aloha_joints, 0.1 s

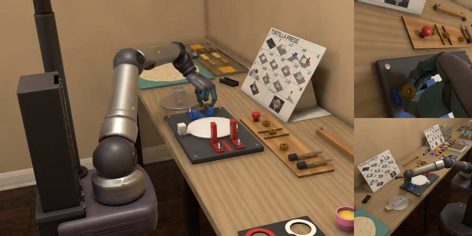R joints -70 60 -30 42 -11 88 100, 471 485 51, -1 -1 -100, 70 -71 0, 19, tips 15 30 124, 23 66 126, 5 62 125, -10 42 56, -22 42 51. Torso joints 581. Base. Camera -15 -1067 682, 21 90 -39, 96 -26 -7
[-1.229, 1.053, -0.521, 0.740, -0.188, 1.528, 1.737, 0.20, 0.015, 0.030, 0.124, 0.023, 0.066, 0.126, 0.005, 0.062, 0.125, -0.010, 0.042, 0.056, -0.022, 0.042, 0.051, 0.581, 0.000, 0.000, 0.000]

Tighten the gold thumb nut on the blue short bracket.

[-1.228, 1.055, -0.521, 0.737, -0.187, 1.530, 1.739, 0.04, 0.019, 0.041, 0.121, 0.022, 0.060, 0.124, 0.006, 0.059, 0.124, -0.011, 0.042, 0.056, -0.022, 0.042, 0.051, 0.581, 0.000, 0.000, 0.000]
